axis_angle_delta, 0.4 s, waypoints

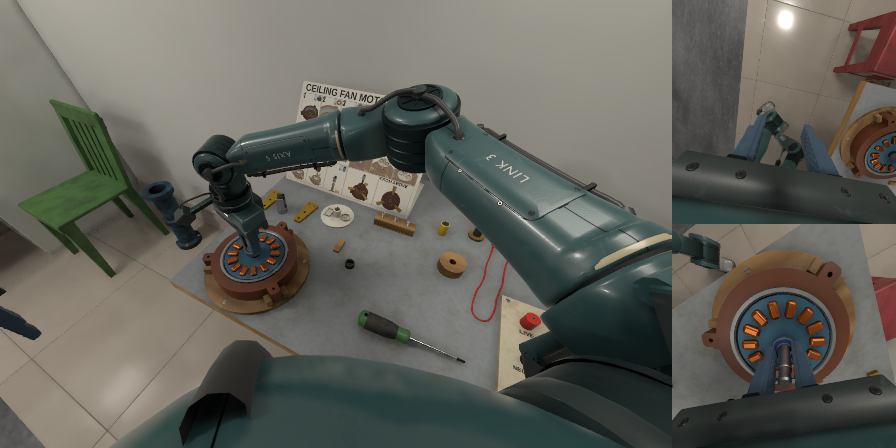R 495 38 84, 1 0 -100, 87 50 1, 20. L 328 327 183, 1 0 -100, 70 -71 1, 46. Base. Head -18 46. Camera 101 -26 506, 67 -22 -71, -32 -95 0

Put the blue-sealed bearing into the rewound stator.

right position: 0.0 0.0 0.3; rotation: 0.01 0.99 0.13 0.5; gripper: 3.0
left position: 0.3 0.0 -0.1; rotation: -0.17 0.98 -0.03 0.2
base: 0.0 0.0 0.0
